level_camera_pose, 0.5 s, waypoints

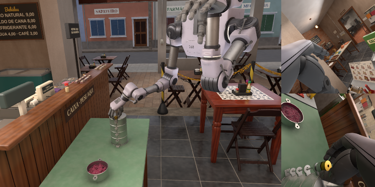R -184 579 1259, -16 95 27, -85 0 -53, 25, tips 15 27 124, 22 67 125, 5 67 126, -12 43 56, -28 40 51. L 151 13 627, -41 82 -40, 62 57 54, 96, tips 15 12 123, 26 -105 124, 5 -106 125, -16 -106 122, -40 -102 103. Base. Camera 1601, -1 31 95, 100 3 0
R454645565484595527415500447025t500500500i500500500m500500500r500500500l500500500 L538503407459582460562557554096t500500500i500500500m500500500r500500500l500500500 B500500500

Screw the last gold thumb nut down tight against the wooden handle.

R454645565472595512461500408025r500497510l501498508 L538503407460582460562557554096
